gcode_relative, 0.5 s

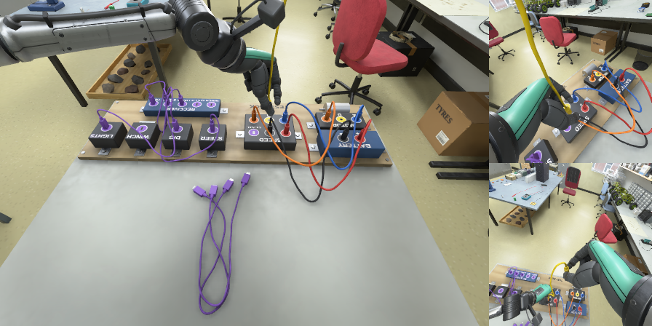R 569 -86 521, 9 37 -92, 98 -20 1, 0, tips 15 36 125, 16 57 126, 7 45 64, -10 43 57, -22 42 51. L 550 -60 122, -17 -37 -91, -90 43 0, 12, tips 15 -27 124, 15 -66 126, 7 -44 74, -10 -40 66, -21 -39 59. Base. Head 0 40. Camera 163 0 397, 64 0 -77, 0 -100 0

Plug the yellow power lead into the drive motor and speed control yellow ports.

T1 G91 G1 X0.0 Y0.0 Z0.0 A0.0 B0.0 C0.0 S0.0
T2 G91 G1 X0.2 Y1.8 Z-0.5 A0.0 B0.0 C0.0 S12.8
